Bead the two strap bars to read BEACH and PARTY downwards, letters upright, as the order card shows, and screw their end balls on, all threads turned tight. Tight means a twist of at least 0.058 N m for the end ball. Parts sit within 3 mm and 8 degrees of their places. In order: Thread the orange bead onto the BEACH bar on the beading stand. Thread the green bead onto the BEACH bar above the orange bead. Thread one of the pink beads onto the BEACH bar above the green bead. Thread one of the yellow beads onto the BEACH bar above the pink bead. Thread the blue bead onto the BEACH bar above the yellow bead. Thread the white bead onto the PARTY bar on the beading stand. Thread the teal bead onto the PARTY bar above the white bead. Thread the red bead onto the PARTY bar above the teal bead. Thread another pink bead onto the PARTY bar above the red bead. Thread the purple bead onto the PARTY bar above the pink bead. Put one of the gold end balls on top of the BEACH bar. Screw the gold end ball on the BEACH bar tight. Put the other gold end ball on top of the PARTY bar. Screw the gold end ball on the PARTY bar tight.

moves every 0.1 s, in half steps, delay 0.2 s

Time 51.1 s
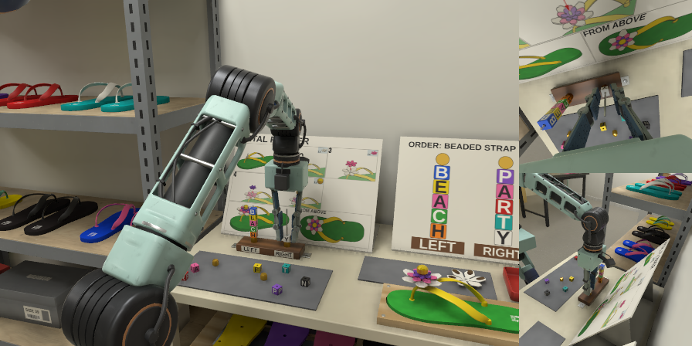C516 R514614505500600500594500467026e492520422

R490496411500510500500
R504500411498512501500
R508504433498510501500
R509502460
R503502480498502501500
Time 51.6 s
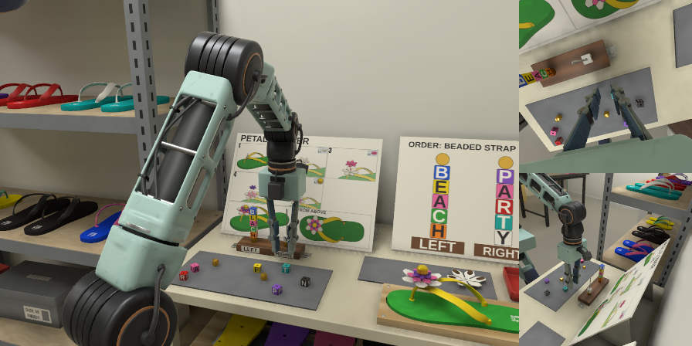C516 R511614485500600501592500460026e487507408

hold
hold
hold
R501506502
R501516502e511506503
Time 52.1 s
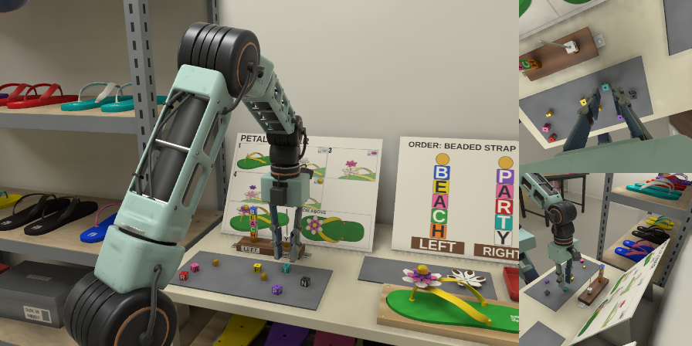C516 R512614479500600500591500458026e486505404

R500526500e513510504
R500530500
R500526500
R500520500
hold
